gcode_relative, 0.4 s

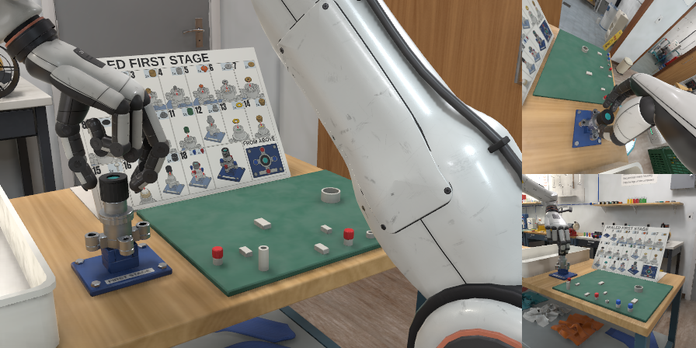R 624 50 148, 1 0 -100, -52 -85 -1, 44, tips 21 34 176, 34 99 178, 9 100 178, -14 57 93, -31 57 82. Base. Camera -97 340 406, 75 -57 -32, -61 -79 0

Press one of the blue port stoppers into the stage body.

G91 G1 X0.0 Y-0.1 Z17.1 A0.0 B0.0 C0.0 S44.5
M100 (little) 1.2 -1.2 2.5
